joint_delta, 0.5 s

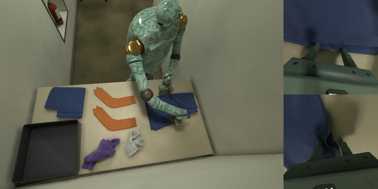R joints 68 22 -77 54 96 -93 -4, 574 -210 34, -1 1 -100, 89 -45 -1, 50. L joints 25 -2 -62 97 42 -110 70, 352 -92 23, 28 -20 -94, -51 -86 3, 69. Torso joints 368. Base. Camera 544 -691 1186, -25 35 -90, 66 74 10

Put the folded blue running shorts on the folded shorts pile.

R523502508499517468486504 B500500500
